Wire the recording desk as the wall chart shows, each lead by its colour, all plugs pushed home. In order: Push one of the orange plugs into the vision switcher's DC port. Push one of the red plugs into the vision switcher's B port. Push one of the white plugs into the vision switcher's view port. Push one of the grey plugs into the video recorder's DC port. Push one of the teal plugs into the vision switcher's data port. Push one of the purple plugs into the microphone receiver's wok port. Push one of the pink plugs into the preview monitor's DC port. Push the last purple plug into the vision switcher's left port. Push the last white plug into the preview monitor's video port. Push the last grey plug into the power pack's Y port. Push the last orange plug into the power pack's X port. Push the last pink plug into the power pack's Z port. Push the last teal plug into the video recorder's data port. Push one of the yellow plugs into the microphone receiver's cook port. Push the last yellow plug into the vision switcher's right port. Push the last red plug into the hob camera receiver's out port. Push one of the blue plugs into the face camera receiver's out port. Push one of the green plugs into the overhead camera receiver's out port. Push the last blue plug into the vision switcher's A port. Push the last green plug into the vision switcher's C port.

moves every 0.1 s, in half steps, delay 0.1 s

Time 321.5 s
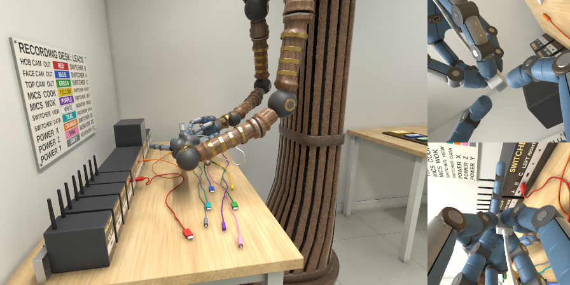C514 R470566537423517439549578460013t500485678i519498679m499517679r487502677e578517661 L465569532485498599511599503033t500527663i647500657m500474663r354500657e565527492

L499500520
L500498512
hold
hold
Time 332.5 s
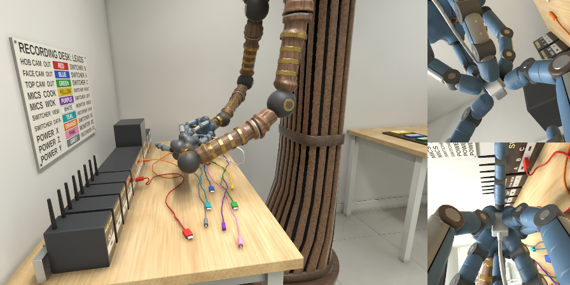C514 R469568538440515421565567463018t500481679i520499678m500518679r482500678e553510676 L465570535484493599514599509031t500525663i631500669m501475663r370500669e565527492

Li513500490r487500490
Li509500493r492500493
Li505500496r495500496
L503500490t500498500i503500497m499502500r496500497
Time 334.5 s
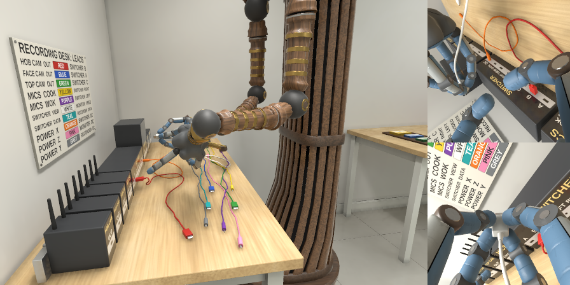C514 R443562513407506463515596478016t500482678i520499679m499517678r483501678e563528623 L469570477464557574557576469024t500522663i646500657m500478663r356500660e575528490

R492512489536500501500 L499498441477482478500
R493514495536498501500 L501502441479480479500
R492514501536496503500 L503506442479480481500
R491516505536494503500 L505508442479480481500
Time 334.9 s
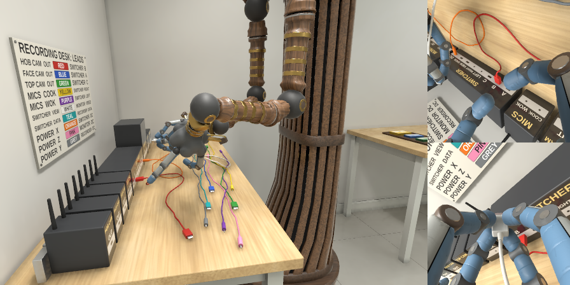C514 R441565512407514465514599503016t500482678i520499679m499517678r483501678e562528620 L469571464465572560571562467024t500522663i646500657m500478663r356500660e573528490

R490520511536494503500 L507510442479478479500
R489524519536494503500 L509514443481476479500
R488528528536496503500 L511520443481476479500
R487534534536500501500 L514524444481478479500
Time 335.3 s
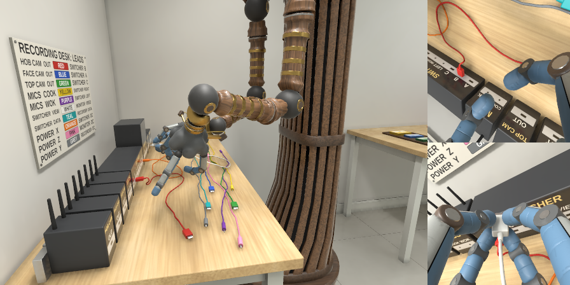C514 R438571515408521466510594533016t500482678i520499679m499517678r483501678e562528620 L471575448469586541586543474024t500522663i646500657m500478663r356500660e569528488

R486538538536502501500 L521526442481478479500
R486540542536502499500 L525530441479476479500
R485544548537504497500 L529536442479476479500
R486544551535506495500 L533538442479478479500
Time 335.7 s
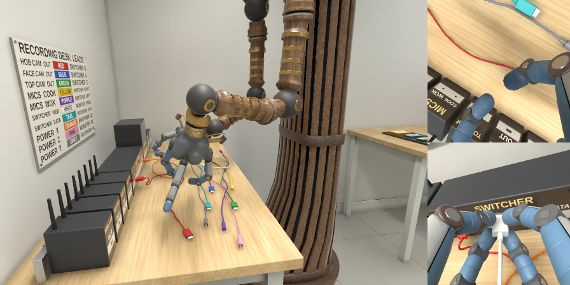C514 R434581524408530475510581558016t500482678i520499679m499517678r483501678e561528619 L476583434478595524596526486024t500522663i646500657m500478663r356500660e568527488

R486548553535506495500 L537540441479480477500
R482546542529506494500 L541542441479480477500
R474544526519504497500 L545544442479480477500
R472536510509502497500 L544538450481484479500
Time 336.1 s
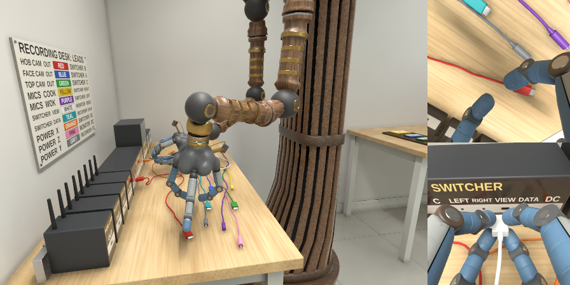C514 R430590533408537485515567572016t500482678i520499679m499517678r483501678e560528618 L484591422490599510599510497024t500522663i646500657m500478663r356500660e566527487

R477526503 L536528463484488485500
R486512502 L523516479489492490500
Rt500504498i494501497m501494497r506499497 L511506494
R502500502t500503499i495501498m501495498r504499498
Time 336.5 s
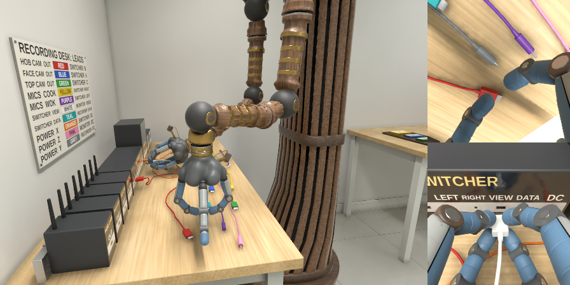C514 R426595533408538487516565574016t500482678i520499679m499517678r483501678e557528613 L490597414500600501600500505024t500522663i646500657m500478663r356500660e565527487

hold
hold
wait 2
L501498504
hold
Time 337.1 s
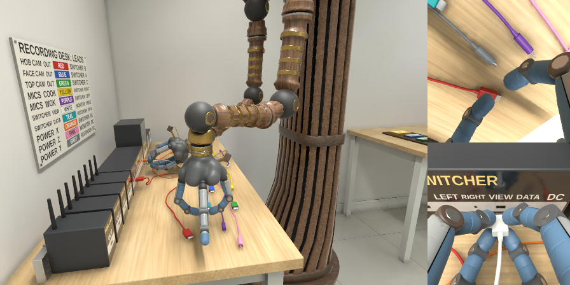C514 R426595533408538486516565574017t500481679i521499679m499518679r482501679e557528613 L490597414500600500600500504024t500522663i646500657m500478663r356500660e565527487

hold
hold
R492502501500502502500
R484504500498502502500
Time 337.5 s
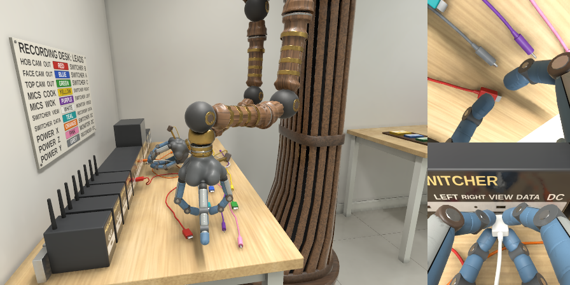C514 R426595533408538487516565574017t500481679i521499679m499518679r482501679e557528613 L490597414500600500600500504024t500522663i646500657m500478663r356500660e565527487

R480506499496502501500i496501498m501496498
R484506502496504501500
R491502503
R498498502
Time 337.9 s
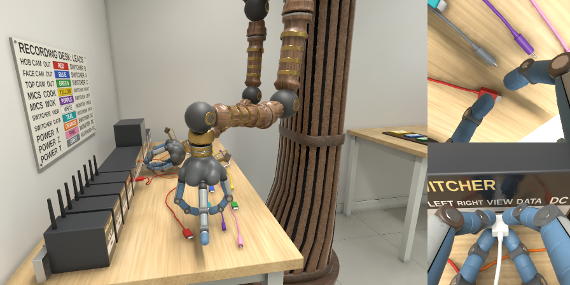C514 R421597533408536488517567572017t500481679i521499679m499518679r482501679e554528609 L490597414500600500600500504024t500522663i646500657m500478663r356500660e565527487

hold
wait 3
R499498504
hold
hold
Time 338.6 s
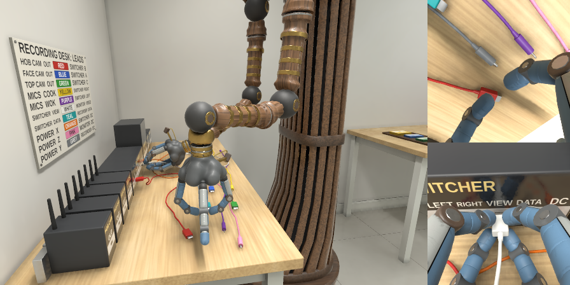C514 R421597533408536488517567572017t500481679i521499679m499518679r482501679e554528608 L490597414500600500600500504024t500522663i646500657m500478663r356500660e565527487

hold
R502500502498500502500
R502502500495498503500
R498506500496498501500
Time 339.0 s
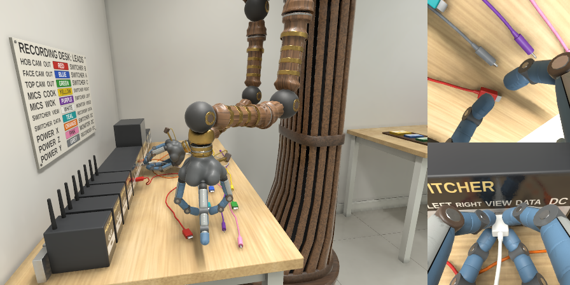C514 R421597533407535487517568571017t500481679i521499679m499518679r482501679e554528608 L490597414500600500600500504024t500522663i646500657m500478663r356500660e565527487

R496506501
R494502501
hold
R498502502501500496500
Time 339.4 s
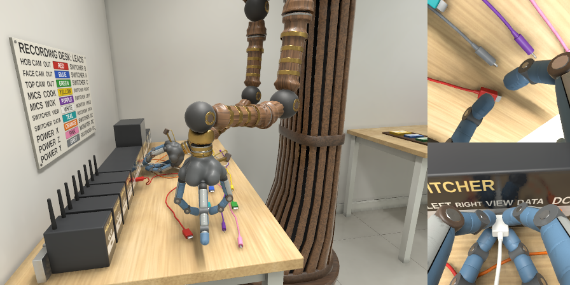C514 R420598533407535486516569570017t500482679i521499679m499518679r482501678e553528608 L490597414500600500600500504024t500522663i646500657m500478663r356500660e565527487

R498502502501500490500
R498502502502500488500
R498504502501500490500i495501498m501495497
R498504502501500494500t500504498m501494497
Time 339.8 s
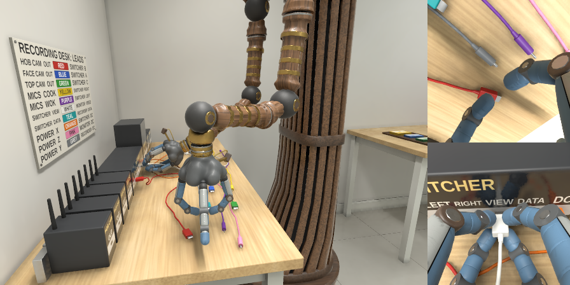C514 R420599533410541487521567571017t500482678i521499678m499518679r482501679e553528607 L490597414500600500600500504024t500522663i646500657m500478663r356500660e565527487

R500502502501500496500m501493496r506499497
Ri495501498
hold
hold
R500504502
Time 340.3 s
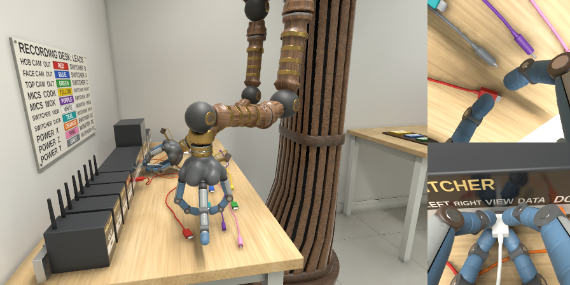C514 R420599533410542487521567571017t500482678i520499678m499518679r482501679e553528607 L490597414500600500600500504024t500522663i646500657m500478663r356500660e565527487

R499508504
hold
hold
R498504502 L500498502
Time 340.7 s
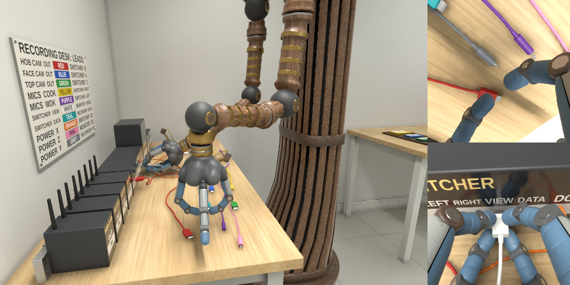C514 R420599533410542487521567571017t500482678i520499678m499518679r482501679e552528607 L490597414500600500600500504024t500522663i646500657m500478663r356500660e565527487

R496504501
R494504501
R491504503i496503498m502493496
hold
hold
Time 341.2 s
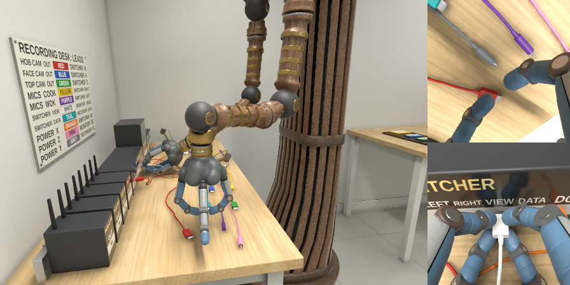C514 R419599533410542487521567571016t500483678i520499678m498518679r482502679e552528607 L490597414500600500600500504024t500522663i646500657m500478663r356500660e565527487

hold
R500504502
R504504503
hold
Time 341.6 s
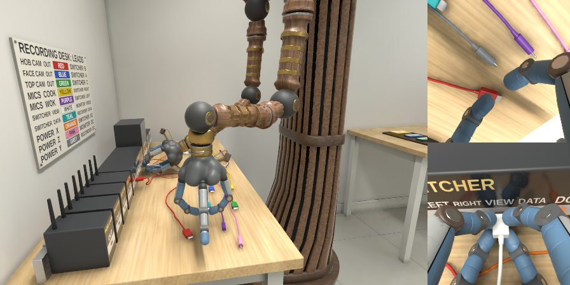C514 R419599532410542487521567571017t500483678i521499678m499519679r482502679e552528607 L490597414500600500600500504024t500522663i646500657m500478663r356500660e565527487

hold
R499504504
hold
R495504503
R494504501t500502499i496503499m502492496r507497496
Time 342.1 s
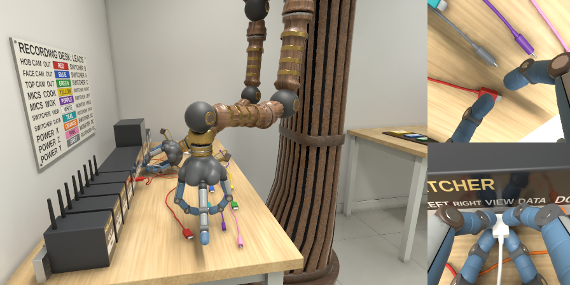C514 R419599532410542487521567571017t500483678i521499678m499519679r482502679e552528607 L490597414500600500600500504024t500522663i646500657m500478663r356500660e565527487

hold
hold
R499504504494500497500
R503502505490500497500
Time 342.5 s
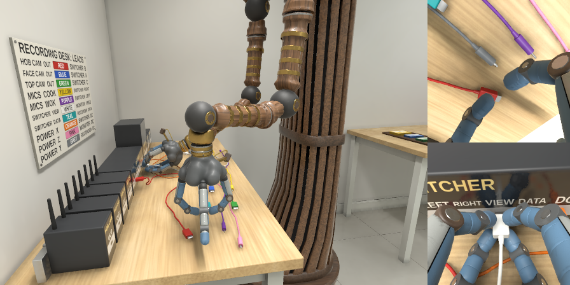C514 R419599532410542487521567571017t500482678i521499678m499519679r482501679e552528607 L490597414500600500600500504024t500522663i646500657m500478663r356500660e565527487

hold
hold
hold
R498504502
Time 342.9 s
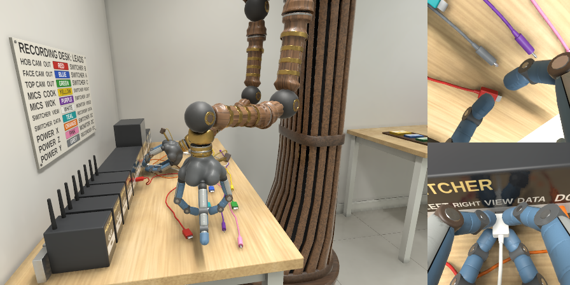C514 R419599533411543485522570568017t500482678i521499678m499518679r482501679e553528608 L490597414500600500600500504024t500522663i646500657m500478663r356500660e565527487

R496504501
hold
R493504503
hold
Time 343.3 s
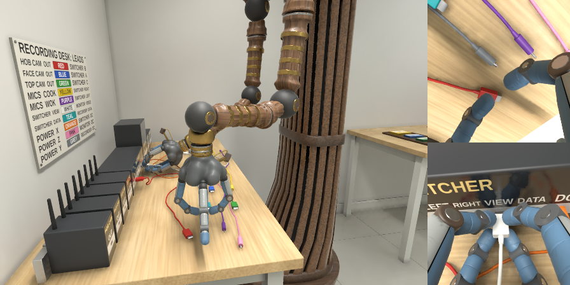C514 R419599533411543485522570568017t500482678i521499678m499518679r482501678e552528607 L490597414500600500600500504024t500522663i646500657m500478663r356500660e565527487

hold
R500502502504500501500t499504498i493504497m502489494r509498495
R502502502508500501500t499509496i486504494m502481490r517498491
R500504502t499515492i477504488m502474483r524498485
R496504501m503474483r524498485
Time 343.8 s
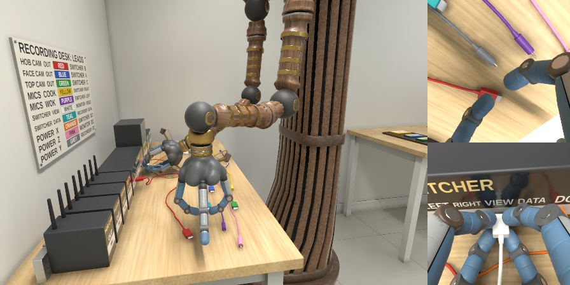C514 R419599533410542486521568570016t500482678i520499678m499518678r483501678e552528607 L490597414500600500600500504024t500522663i646500657m500478663r356500660e565527487

R490506501i477504487
R488506502i478504487
R484506502
R482508501
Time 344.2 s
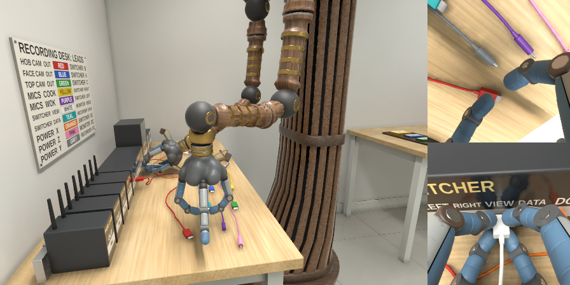C514 R419599532410542487521567571014t500483677i520499678m498517678r484502678e552528607 L491596415500600500600500504024t500522663i646500657m500478663r356500660e565527487

R484508502t500515491i477501486m502477485r523498486
R490506502
hold
hold
R500504502t500511494i481500490m503481489r519498489 L502512510
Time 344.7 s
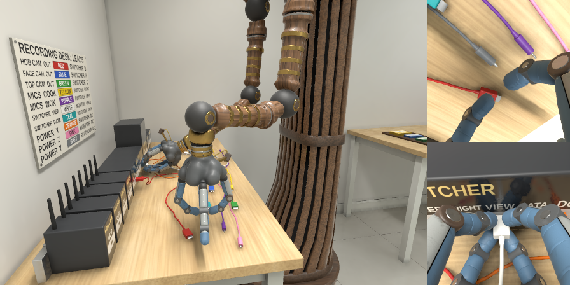C514 R417599532410542487521567571013t500484677i520500677m497516678r484502678e551527606 L490597414500600500600500504024t500522663i646500657m500478663r356500660e565527487

R506500503t500509495i484500492m503484491r515498491 L501526518
R508500503t500508497i486501494m503486493r513498493 L502538525
Rt500506497i490501495m502490495r509498495 L504542527498498500500
R504500503t500502498i497501498m500497498r503500498 L506536517
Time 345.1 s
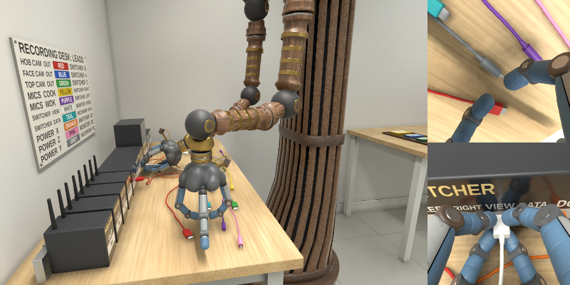C514 R418599532410542487521567571014t500483678i520499678m498517678r483502678e552528607 L490605419501600500600499505024t500522663i646500657m500478663r356500660e568528488

Rt500500499i500501500m500500499r500501500 L505528507500500502500
Rt500499500i502501500m500501500r499500500 L504520503
Rt500499500i502501500m500501500r499500500 L502516502
R502500502t500498499i503501499m500502499r498500499
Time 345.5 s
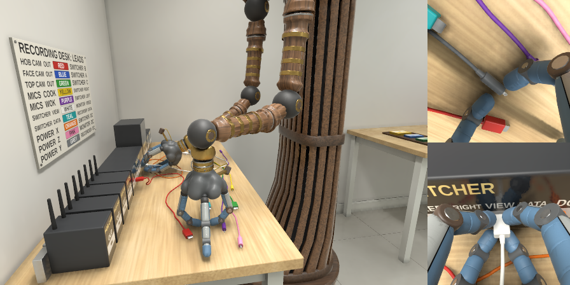C514 R418599532410542487521567571018t500482678i521499678m497519679r481503679e552528606 L491609420500600500600500505023t500521662i646500657m500478663r356500660e569528488

Rt500494500i506501500m501507499r493499499
Rt500492501i507501501m502508500r493498500 L504504501
Rt500494501m502506501r494498501 Lt500499502m500503500r498500498
Rt500498501i501501501m502503501 Lt500497501m500505500
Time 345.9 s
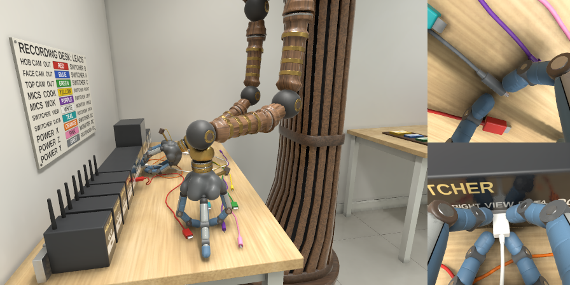C514 R418599532411543487521567571031t500475678i528500678m498525678r476501678e552528606 L490610420501600500600499505022t500520662i646500657m500478663r356500660e568527488

Ri498500501 Lt500496501m500505500
Ri498500500 Lt500496500m500505500r497500497
Rt500499501 Lt500496501m500504501
Rt500499500 Lt500496501m500504501
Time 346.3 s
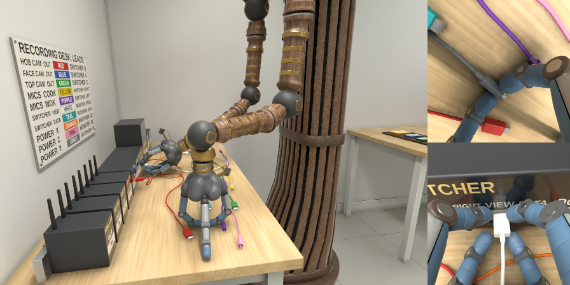C514 R418599532411543487521567571033t500474679i527500679m500526679r474501678e552528606 L491610419500600500600500505011t500515662i646500657m500484662r358500661e568528488

Lt500500499i500500501m500501499
Rt500499500 Lt500499497i495500504m500504496r499500499
Lt500498497i493500506m500505495r504500503
R504496503 Lt500497498i489500509r507500506
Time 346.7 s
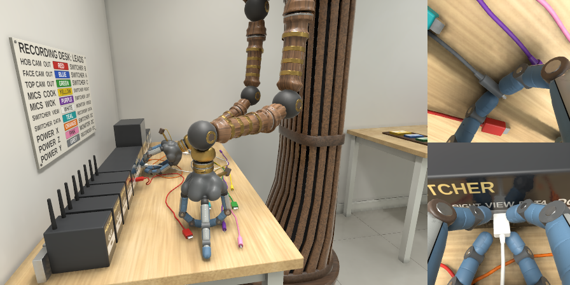C514 R418599532411543487521567571033t500474678i527500679m500527679r474501678e552528606 L491610420500600500600500505009t500514662i645500659m500486662r359500662e569528488

R508494503 Li488500509r508500506
R512492502 Li488500509r508500506
R518488503 Li489500509
R523484506 Lr508500505
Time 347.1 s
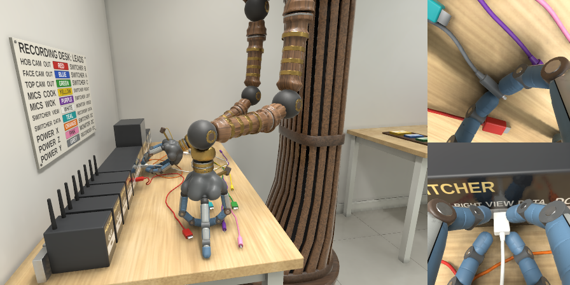C514 R420598532411543487521567571034t500473679i527500679m500527679r474501678e553528608 L491610420500600501600500505008t500514662i639500664m500486661r363500665e568528488

R525484506
R518488503500500500500 L502498500
L502492500i491501507r508500505
L502486500r508500505
